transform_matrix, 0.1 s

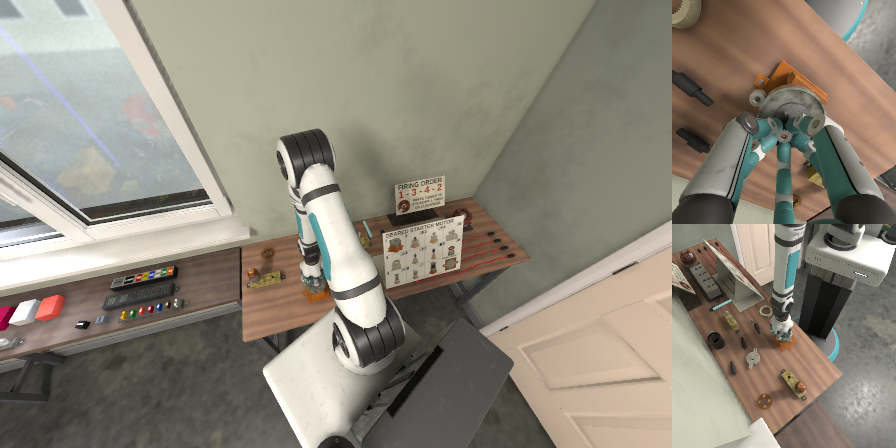R 409 -89 100, -1 0 -100, 69 73 0, 19, tips 0 -17 146, 16 -5 147, 10 14 146, -10 14 146, -16 -5 147. Base. Camera 1 136 1008, 49 -42 -76, -65 -76 0
matrix: -0.728 0.686 -0.006 0.409 0.686 0.728 0.003 -0.089 0.006 -0.002 -1.000 0.100; gripper: 0.019; thumb: 0.000 -0.017 0.146; index: 0.016 -0.005 0.147; middle: 0.010 0.014 0.146; ring: -0.010 0.014 0.146; little: -0.016 -0.005 0.147
base: 0.000 0.000 0.000

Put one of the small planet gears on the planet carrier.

matrix: -0.728 0.686 -0.006 0.408 0.686 0.728 0.003 -0.089 0.006 -0.002 -1.000 0.102; gripper: 0.022; thumb: 0.000 -0.020 0.145; index: 0.018 -0.006 0.146; middle: 0.011 0.016 0.145; ring: -0.012 0.016 0.145; little: -0.018 -0.006 0.146
